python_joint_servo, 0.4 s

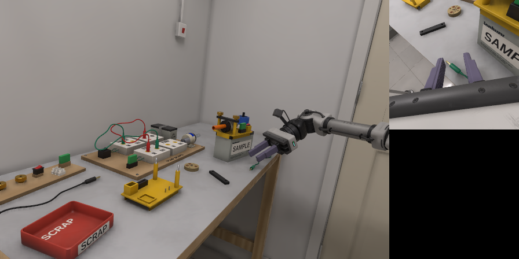R joints 110 69 -89 80 -52 79 -87, 574 -389 827, 55 65 -52, 76 -65 0, 36. Torso joints 623. Base. Camera 377 411 1079, 46 -86 -23, -86 -49 10
arm.servo_j([1.928, 1.200, -1.559, 1.400, -0.914, 1.387, -1.521])
arm.gripper.move(0.036)
torso.move(0.623)
base.move(0.000, 0.000, 0.000)

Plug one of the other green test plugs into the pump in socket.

arm.servo_j([1.936, 1.180, -1.574, 1.408, -0.930, 1.367, -1.526])
